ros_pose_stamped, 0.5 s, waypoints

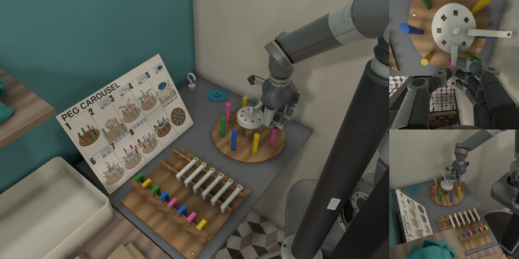R 391 240 128, 11 -4 -99, 89 -44 12, 6, tips 0 -16 175, 30 12 178, 0 13 177, -30 13 178. Base. Camera -388 292 847, 68 20 -71, 24 -97 -4
pose: {position: {x: 0.3914, y: 0.2397, z: 0.1283}, orientation: {x: 0.849, y: 0.525, z: 0.036, w: 0.049}}
gripper: {position: 0.0056}
thumb: {thumb_x: 0.0000, thumb_y: -0.0163, thumb_z: 0.1750}
index: {index_x: 0.0303, index_y: 0.0124, index_z: 0.1777}
middle: {middle_x: 0.0000, middle_y: 0.0126, middle_z: 0.1774}
ring: {ring_x: -0.0303, ring_y: 0.0128, ring_z: 0.1782}
base: {forward: 0.0000, left: 0.0000, turn_left: 0.000}

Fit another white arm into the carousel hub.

pose: {position: {x: 0.3914, y: 0.2400, z: 0.1173}, orientation: {x: 0.849, y: 0.525, z: 0.037, w: 0.049}}
gripper: {position: 0.0000}
thumb: {thumb_x: 0.0000, thumb_y: 0.0135, thumb_z: 0.1587}
index: {index_x: 0.0303, index_y: -0.0064, index_z: 0.1689}
middle: {middle_x: 0.0000, middle_y: -0.0026, middle_z: 0.1708}
ring: {ring_x: -0.0303, ring_y: -0.0050, ring_z: 0.1712}
base: {forward: 0.0001, left: 0.0000, turn_left: 0.001}
